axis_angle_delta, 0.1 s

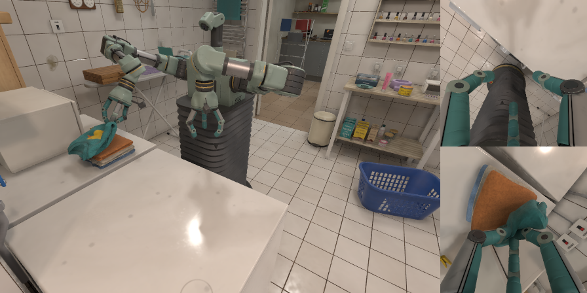R 589 -122 979, 62 -2 -78, 78 -3 62, 1, tips 0 -11 143, 4 4 142, -6 4 142. L 453 246 1000, 0 0 -100, 94 -34 0, 74, tips 0 45 146, 39 -22 147, -39 -23 146. Base. Camera 1040 688 1368, -72 -46 -51, -55 83 2

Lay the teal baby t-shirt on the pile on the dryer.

right position: -1.1 0.1 -1.4; rotation: -0.19 -0.80 0.58 0.8; gripper: 1.6; thumb: 0.0 2.1 -1.3; index: -2.1 -1.4 -1.9; middle: 2.3 -1.4 -1.9
left position: 0.0 0.0 0.0; gripper: 7.4; thumb: 0.0 0.1 0.1; index: 0.0 0.0 0.0; middle: 0.0 0.0 0.0
base: 0.0 0.0 0.0
